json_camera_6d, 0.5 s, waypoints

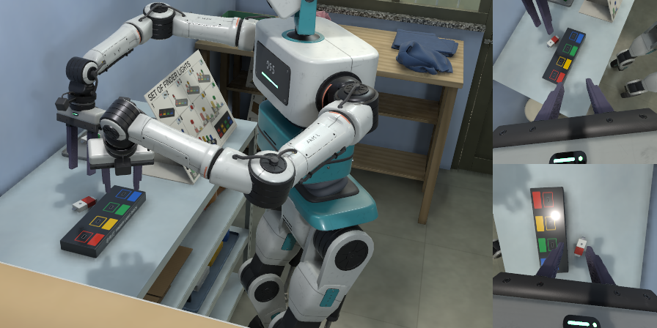R -431 7 1582, -10 92 39, -88 -27 40, 50. L -279 47 1353, -16 50 85, 97 -8 24, 50. Base. Camera 962, 4 -86 -50
{"right": {"position": [-0.431, 0.007, 1.582], "rotation": [-0.465, 0.298, -0.834, -0.879, -0.265, 0.396], "gripper": 0.050}, "left": {"position": [-0.279, 0.047, 1.353], "rotation": [-0.189, -0.860, 0.473, 0.968, -0.082, 0.237], "gripper": 0.050}, "base": [0.000, 0.000, 0.000]}

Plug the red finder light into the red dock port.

{"right": {"position": [-0.458, 0.061, 1.629], "rotation": [-0.591, 0.251, -0.766, -0.796, -0.333, 0.505], "gripper": 0.050}, "left": {"position": [-0.274, 0.046, 1.353], "rotation": [-0.282, -0.849, 0.447, 0.935, -0.139, 0.325], "gripper": 0.050}, "base": [0.000, 0.000, 0.000]}
